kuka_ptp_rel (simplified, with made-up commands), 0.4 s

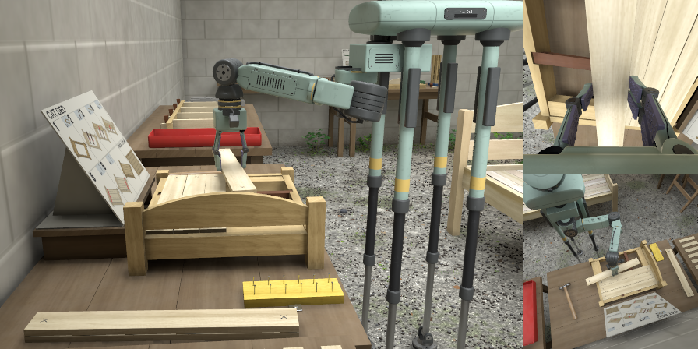R joints -85 95 78 108 -99 -100 58, 630 237 158, 0 0 -100, 99 12 0, 56. Torso joints 595. Base. Camera 647 1587 489, -7 -96 -26, -100 8 -1

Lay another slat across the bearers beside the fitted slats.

PTP_REL {A1 -4.58, A2 -2.09, A3 1.00, A4 -4.24, A5 2.94, A6 -0.11, A7 14.77}
GRIP(44.5)
SET_torso({t1 1.6})
